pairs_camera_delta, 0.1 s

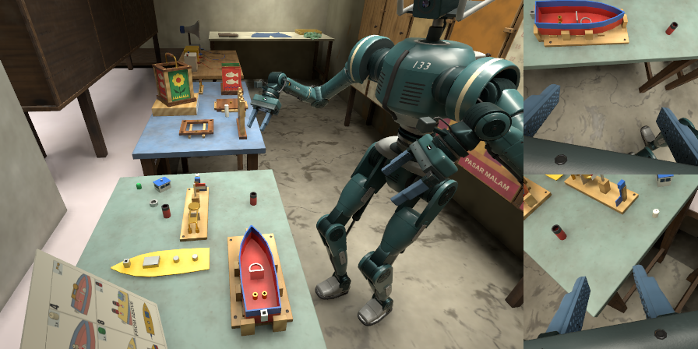R -22 -191 1138, -41 90 -12, -83 -32 45, 50. L 299 21 661, -63 59 51, 18 -53 83, 110. Base. Camera 1441, 2 -84 -54

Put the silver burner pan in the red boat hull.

R: position x=+0 y=+0 z=+0 | L: position x=+0 y=+0 z=+0 | base forward=+51 left=+22 turn_left=+0.1
